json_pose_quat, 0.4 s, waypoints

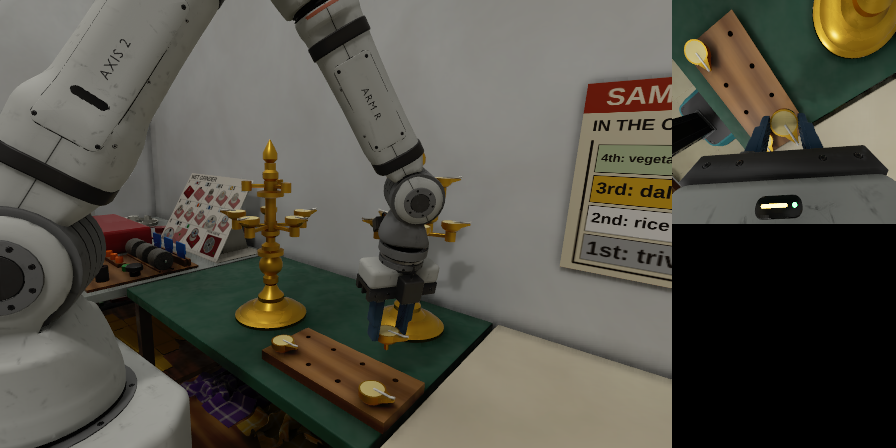R 445 -191 97, 10 17 -98, 85 -53 0, 38. Camera -26 -438 369, 78 59 -20, 61 -79 3
{"arm": {"position": [0.445, -0.191, 0.097], "rotation": [0.050, -0.872, -0.480, -0.086], "gripper": 0.038}}

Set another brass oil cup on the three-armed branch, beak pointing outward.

{"arm": {"position": [0.466, -0.083, 0.205], "rotation": [0.051, -0.871, -0.481, -0.087], "gripper": 0.027}}
